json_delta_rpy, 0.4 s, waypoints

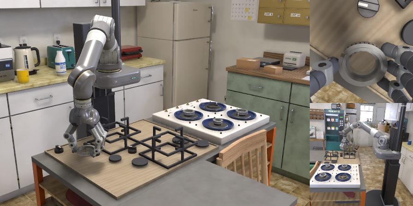R 565 -503 80, 0 0 -100, 79 61 0, 72, tips 0 -46 176, 30 39 178, 0 49 178, -30 38 177. Base. Camera 1625 -1164 645, -68 67 -30, 70 71 0

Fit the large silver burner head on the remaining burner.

{"arm": {"position": {"x": -2.9, "y": 64.2, "z": 72.2}, "rotation": {"roll": 0.0, "pitch": 0.3, "yaw": -9.7}, "grip": 0.38, "thumb": {"thumb_x": 0.0, "thumb_y": 19.7, "thumb_z": -3.9}, "index": {"index_x": 0.0, "index_y": -9.1, "index_z": -1.4}, "middle": {"middle_x": 0.0, "middle_y": -17.8, "middle_z": -2.0}, "ring": {"ring_x": 0.0, "ring_y": -7.3, "ring_z": -1.1}}}
